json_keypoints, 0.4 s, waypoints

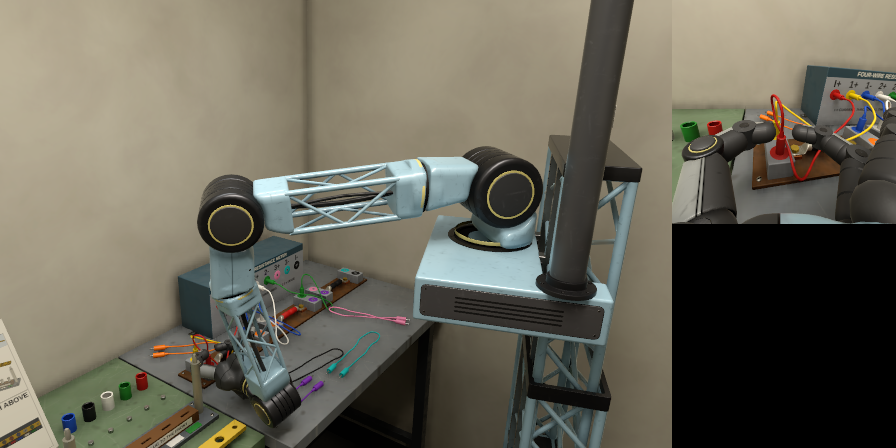R 710 -9 89, 86 -50 2, -50 -86 3, 19, tips 0 -22 158, 30 125 157, 0 20 160, -30 124 157. Base. Camera 78 1042 832, 26 -91 -32, -96 -28 1
{"arm": {"points": [606.6, 51.6, 87.3, 720.1, 8.1, 88.8, 700.4, -25.6, 90.0], "thumb": [0.0, -22.2, 158.0], "index": [30.3, 124.7, 156.7], "middle": [0.0, 20.1, 159.9], "ring": [-30.3, 124.5, 157.0]}, "base": [0.0, 0.0, 0.000]}

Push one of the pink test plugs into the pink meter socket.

{"arm": {"points": [552.6, 15.5, 139.8, 662.1, -33.4, 119.6, 641.1, -66.2, 123.6], "thumb": [0.0, -22.0, 158.1], "index": [30.3, 125.1, 156.6], "middle": [0.0, 20.0, 160.0], "ring": [-30.3, 124.6, 157.4]}, "base": [0.2, 0.0, 0.000]}
